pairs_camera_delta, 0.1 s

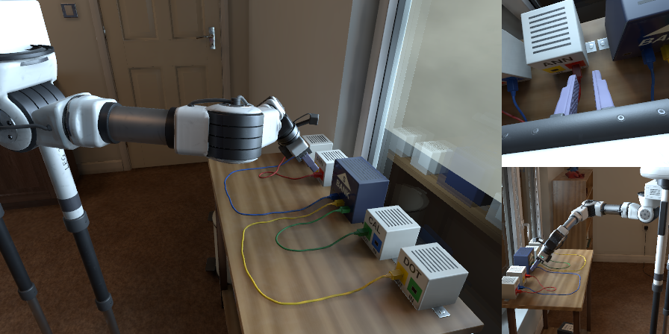R 183 -6 974, 60 63 49, 21 47 -86, 22. Base. Camera 538, 0 -88 -47

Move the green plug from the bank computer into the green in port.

position x=+11 y=+26 z=-48 rotation rx=-0.2 ry=+0.1 rz=+0.2 | base forward=+0 left=+0 turn_left=+0.0
